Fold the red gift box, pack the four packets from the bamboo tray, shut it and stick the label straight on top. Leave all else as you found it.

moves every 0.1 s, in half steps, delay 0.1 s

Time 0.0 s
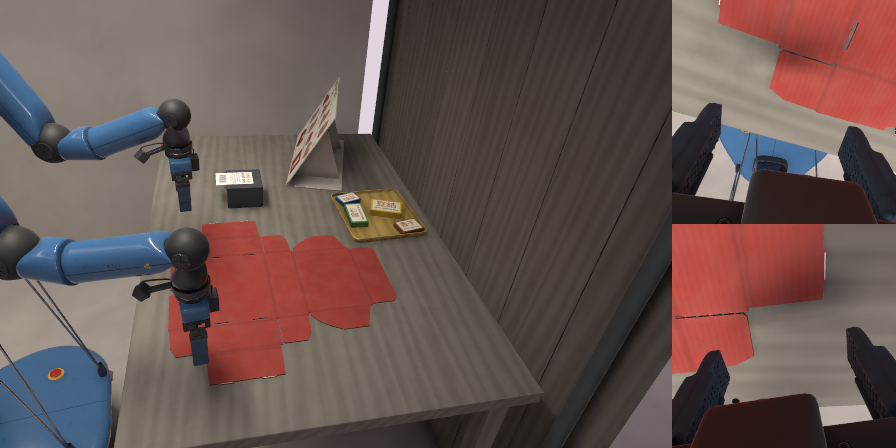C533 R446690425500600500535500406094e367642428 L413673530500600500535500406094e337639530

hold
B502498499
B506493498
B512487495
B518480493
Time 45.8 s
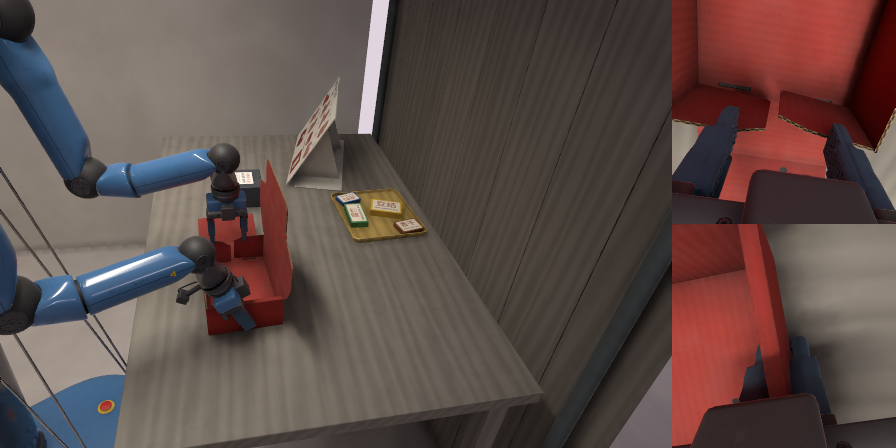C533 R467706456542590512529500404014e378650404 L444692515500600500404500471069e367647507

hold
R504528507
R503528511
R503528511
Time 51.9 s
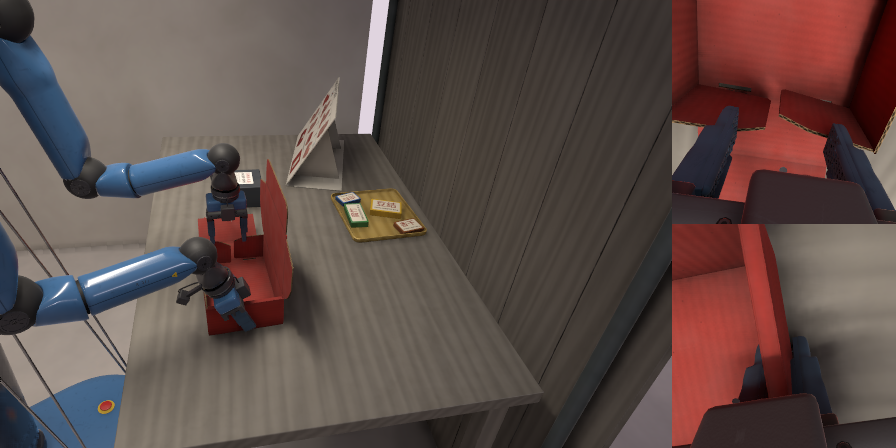C533 R467707457540591512530500405015e379650404 L444692515500600500404500471069e367647507

R510510501 L491454530492476482460
R510508501 L489456547484462485460
R507508501501500496500 L482478557474454492460
L481492561469450495460
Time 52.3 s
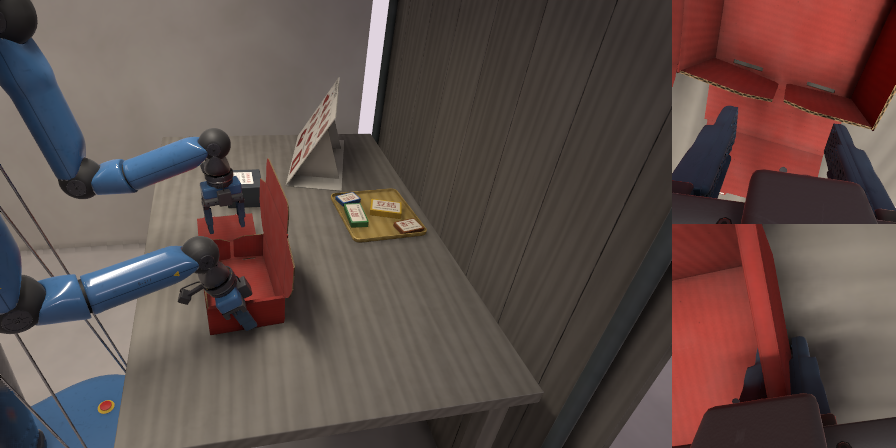C533 R467707457540591512530499405013e379650404 L442685521509599495411506456070e362649508

L482496563470448497460
L484498564472446498460
L484500564472446501469
L485504560475446504500
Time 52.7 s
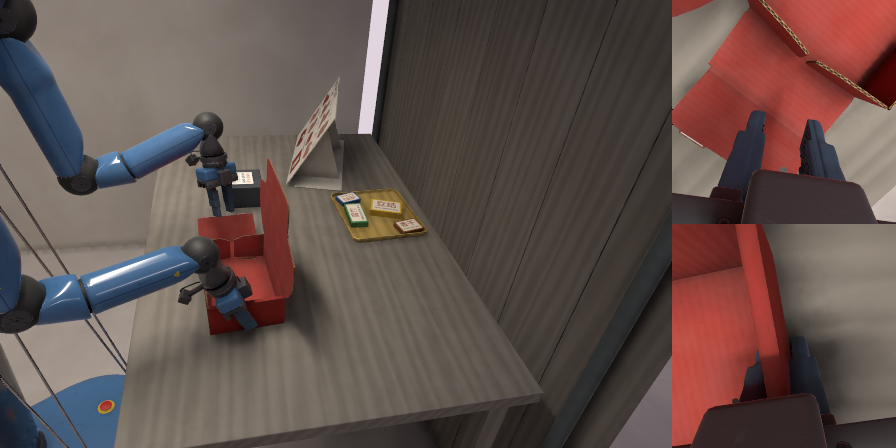C533 R467707457540591512530500405013e379650404 L438683533517596479431496428030e360649512

L488508557479444508500
L489514553483444512500
L492516550486444515500
L492520547486444517500
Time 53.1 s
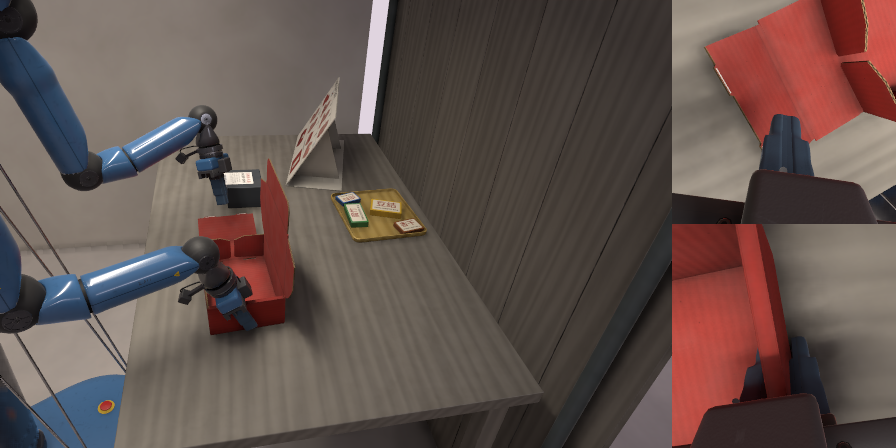C533 R468707457540591512530500405013e379650404 L435685548525592470472477407000e360648516

L493528543488446519500
L493548537491448519500
L497568530492454517500
L500582514496474510500
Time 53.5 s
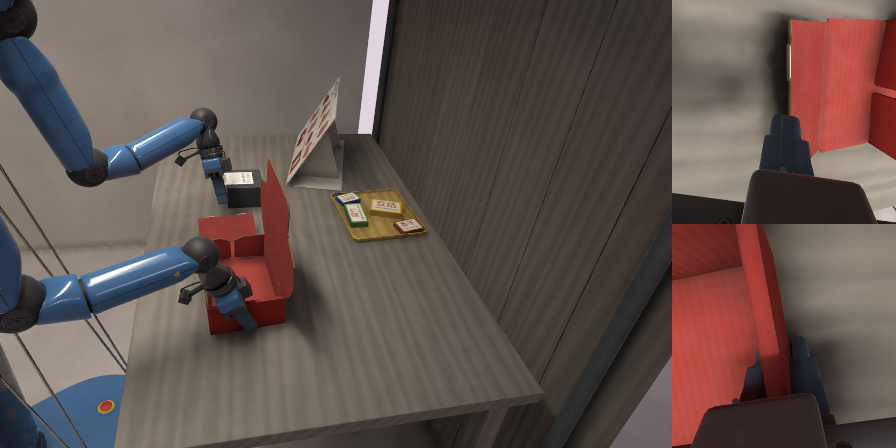C533 R468707457540591512530500405013e379650404 L433690556525593471510468406000e361647519

L505586491496490502500
L517556447483496492500
L528518411471498484500
L528492414481498485500
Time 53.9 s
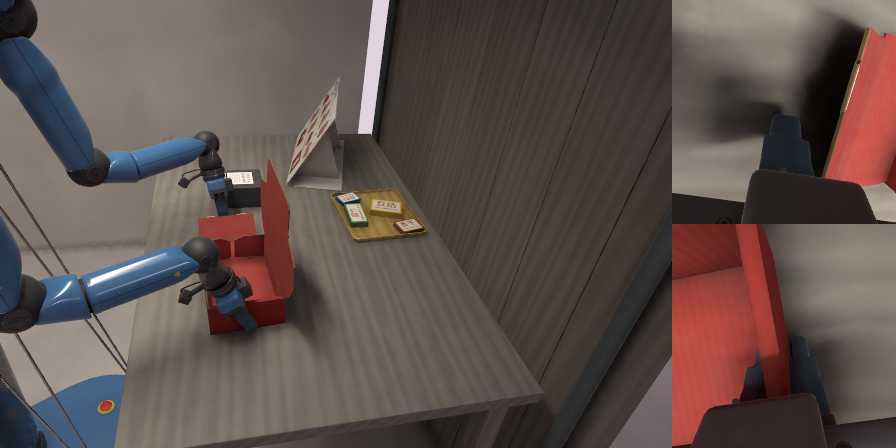C533 R468707457540591512530500405013e379650404 L433707557525592470529463412000e361647519

L520476434500496489500
L514454456512492487500
L510438469521490487500
L511438461525494493500
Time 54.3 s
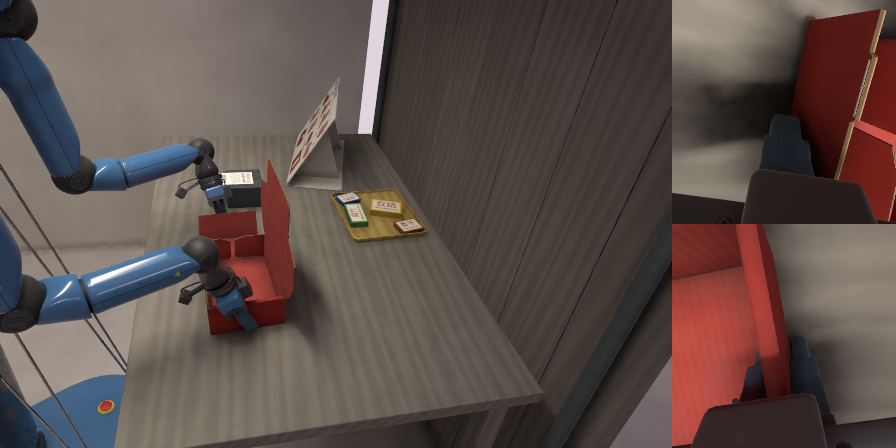C533 R468707457540591512530499405013e379650404 L439702540537586465527454415000e354649511

L515444454528498502540
L517456453530500509540
L517468453529500510540
L515480454526502508540
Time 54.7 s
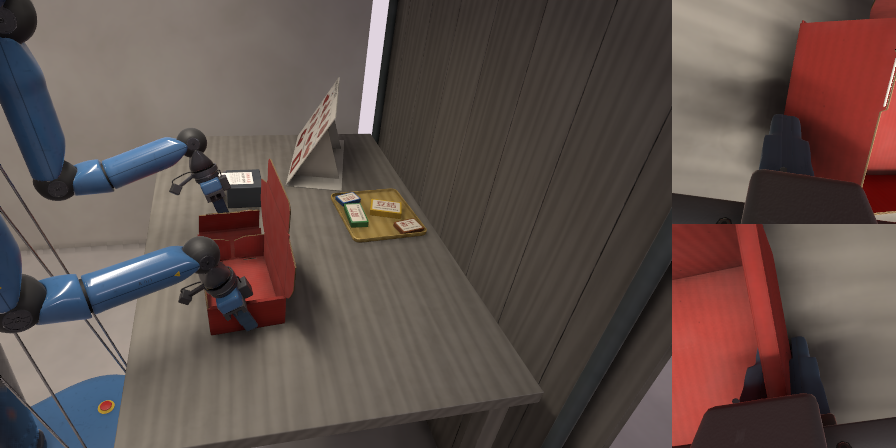C533 R468707457540591512530499405013e379650404 L441690531537592486529474408000e348650506

L515490454523502508540
L514500456516500507531
L514508458509500503500
L515518454497500500500
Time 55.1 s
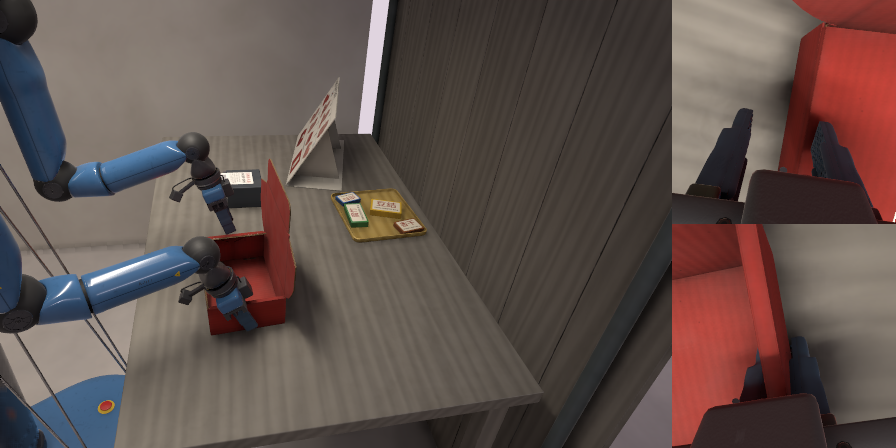C533 R468707457540591512530499405013e379650404 L444686523533594501530490405048e349650505

L517528453489500498500
L513534463493500499500
L509538476504502501500
L505542491514502505500
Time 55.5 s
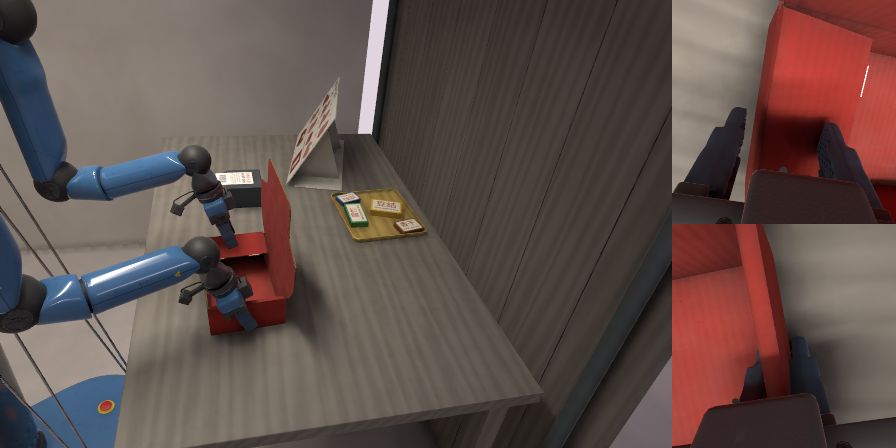C533 R468707457540591512530499405013e379650404 L447691512533594499530488405058e350650505

L503546503520500505460
L503534514517500497460
L506520522511500488460
L507514528507498484500
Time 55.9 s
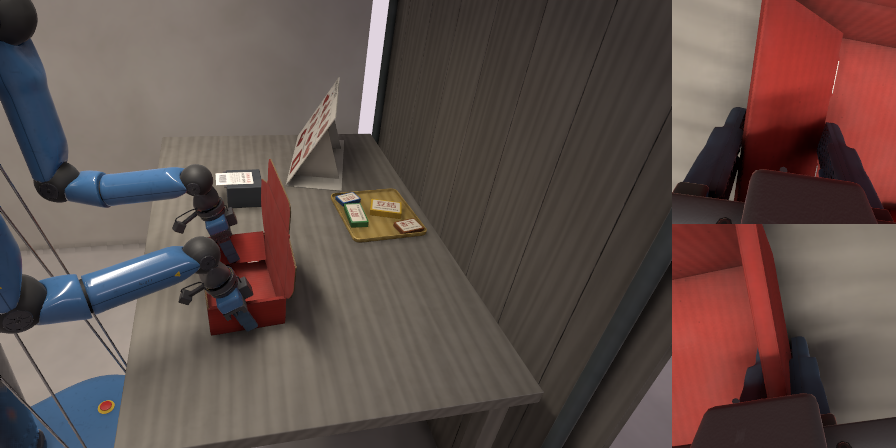C533 R468707457539591512530500405013e379650404 L448700512532594510530500404058e349650504

L505514530505500483460
L505514521504500490464
L503516511
L504518504
